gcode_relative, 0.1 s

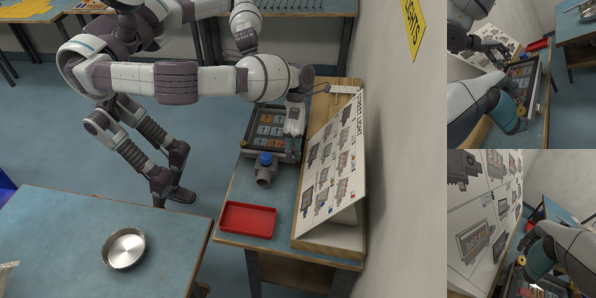R 814 -100 917, 0 0 -100, 4 -100 0, 40, tips 22 28 154, 33 88 155, 9 89 155. L 587 123 917, 0 0 -100, -68 74 0, 39, tips 21 -28 153, 34 -88 154, 9 -88 154. Base. Camera 990 -912 1769, -35 61 -71, 91 39 -12

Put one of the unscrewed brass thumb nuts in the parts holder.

T1 G91 G1 X-0.2 Y0.4 Z0.2 A0.0 B0.0 C0.0 S39.8
T2 G91 G1 X0.0 Y0.0 Z0.0 A0.0 B0.0 C0.0 S39.7
